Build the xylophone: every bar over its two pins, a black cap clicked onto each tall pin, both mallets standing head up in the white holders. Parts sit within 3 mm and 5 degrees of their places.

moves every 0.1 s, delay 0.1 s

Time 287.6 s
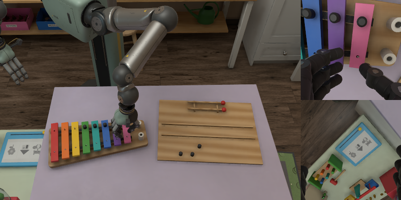C552 R343751482500600500577500437126t500425645i523574647m500574647r477574647e315665552 L479774418490599498598510518024t500522645i523481647m500480646r477480646e511682488

L549499489500500497500
L550499489
L550499488500500498500
L551500488500500498500
L550500489500500497500
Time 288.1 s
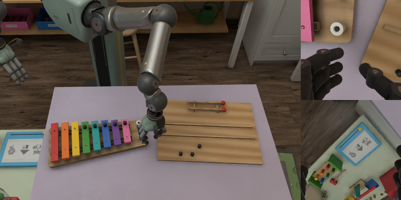C552 R343751482500600500577500437126t500425645i523574647m500574647r477574647e315665552 L506775411493600499598507518024t500522645i523481647m500480646r477480646e508681486

L551499488500500497500
L546504489
L540513491500500498500
L529518495
L515519498
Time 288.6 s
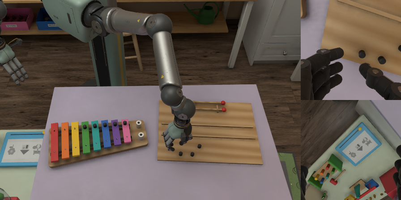C552 R343751482500600500577500437126t500425645i523574647m500574647r477574647e314665552 L528779406496600499598504518024t500522645i523481647m500480646r477480646e505688477

L504513500
hold
L499499502
hold
hold
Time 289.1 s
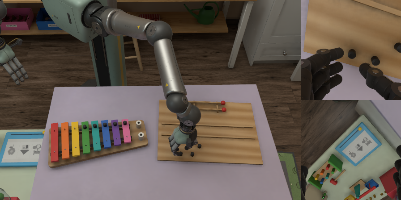C552 R343751482500600500577500437126t500425645i523574647m500574647r477574647e314665552 L531783405497600499598503518024t500522645i523481647m500480646r477480646e505690476

L500508502
L500516503
L500519504
L500517502500499500500
L499513502
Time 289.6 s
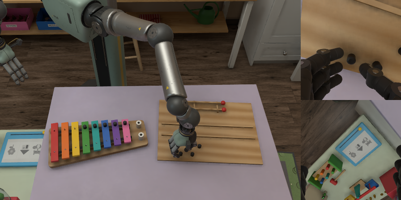C552 R343751482500600500577500437126t500425645i523574647m500574647r477574647e314665552 L531790406497600499598503518024t500522645i523481647m500480646r477480646e507695475

L499509502
L499504502
hold
L500498502
hold
hold
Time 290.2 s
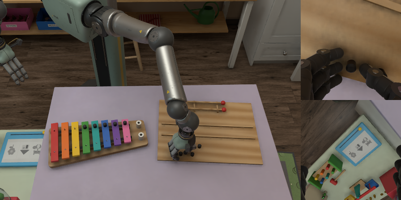C552 R343751482500600500577500437126t500425645i523574647m500574647r477574647e314665552 L531794406497600499598503519024t500522645i523481647m500480646r477480646e507696475

hold
hold
L499498503
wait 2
L500499502
hold
Lt500496499i500503500m500503500r500503500
Lt500494499i500505500m500504500r500505500
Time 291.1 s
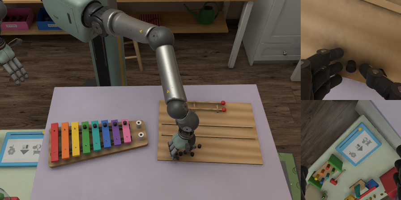C552 R343751482500600500577500437126t500425645i523574647m500574647r477574647e314665552 L531794406497600499598503519023t500521645i523481647m500481646r477481646e507696475

Lt500494500i500505500
Lt500495500i500505500m500504500r500505500
Lt500496500i500504500m500504500r500504500
Lt500499500i500501500m500501500r500501500
Lt500496498i500501499r500501499
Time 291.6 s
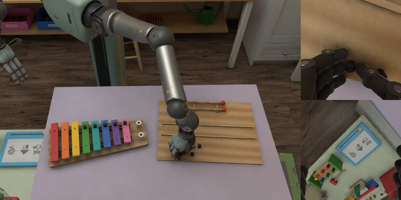C552 R343751482500600500577500437126t500425645i523574647m500574647r477574647e314665552 L531794406497600499598503519014t500516645i523487647m500484647r477487646e507696475

Lt500493497i500503499m500503499r500502499
Lt500490496i500504498m500505498r500504498
Lt500492497m500506498r500503499
L500494502i500503499m500508497r500503499
L500486502m500509497
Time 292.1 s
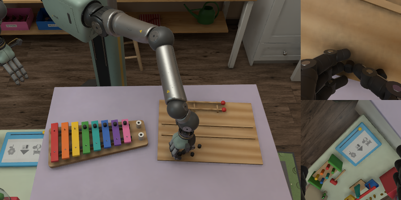C552 R343751482500600500577500437126t500425645i523574647m500574647r477574647e314665552 L531793406497600499598503519011t500512643i523491645m500483647r477490645e507696475

L497475502m500510497
L493464503
L482463506
L466472509
L454483512e501481514
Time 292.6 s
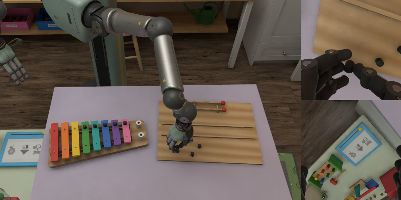C552 R343751482500600500577500437126t500425645i523574647m500574647r477574647e314665552 L520777408497600499598503519011t500512643i523492645m500483647r477491645e506685480

L450492513
L448497513
L448498513
L449498513
L448497513
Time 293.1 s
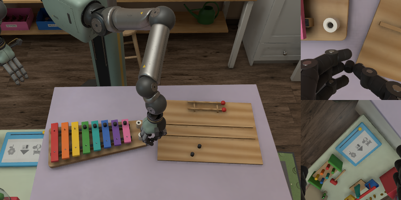C552 R343751482500600500577500437126t500425645i523574647m500574647r477574647e315665552 L495776414497600499598503519011t500512643i523492645m500483647r477491645e508681486

L449497512
L448498513
L447498513
L448498513t500495498m500511496e491502487
L448498513
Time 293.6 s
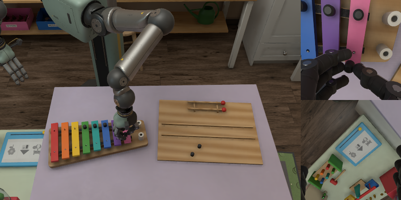C552 R343751482500600500577500437126t500425645i523574647m500574647r477574647e315665552 L466775420497600499598503519011t500512643i523492645m500483647r477491645e506682482

L448498513
L448498513
L449497512
L448497512
L448497513499500500500
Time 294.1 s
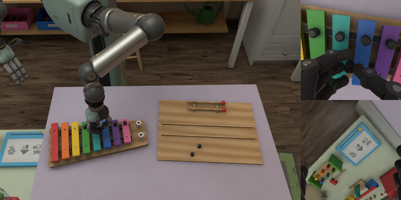C552 R343751482500600500577500437126t500425645i523574647m500574647r477574647e315665552 L438775425497600499598503519011t500512644i523492645m500483647r477491645e494680472

L451498513
L454498512
L462500509
L473503506
L485504504
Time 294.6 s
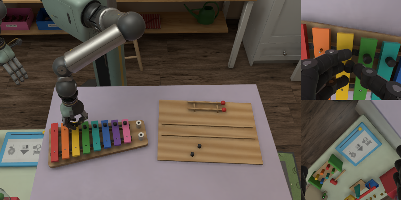C552 R343751482500600500577500437126t500425645i523574647m500574647r477574647e315665552 L415776430497600498598503519011t500512644i523492645m500483647r477491645e478674466

hold
hold
hold
L500499501
Lt500496499m500512495
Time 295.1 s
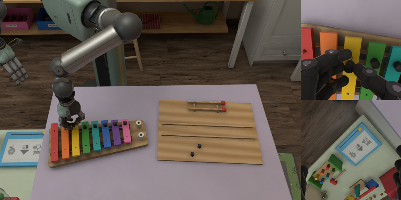C552 R343751482500600500577500437126t500425645i523574647m500574647r477574647e315665552 L414776431497600498598503519011t500512644i523492645m500483647r477491645e477674466

hold
L500499501
hold
L500499501t500493498i500501500m500510497r500501500
hold
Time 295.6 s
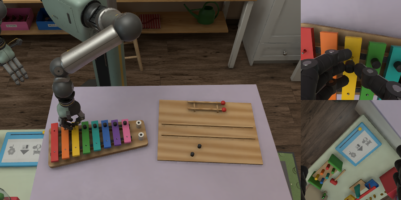C552 R343751482500600500577500437126t500425645i523574647m500574647r477574647e315665552 L414776430497600498598504519011t500513645i523492645m500484646r477491645e477674466

L500499501
L500500501
L501504501t500495498m500509497
L502508502500501500500t500496499i500499501m500508498r500499501
L502509502t500497499
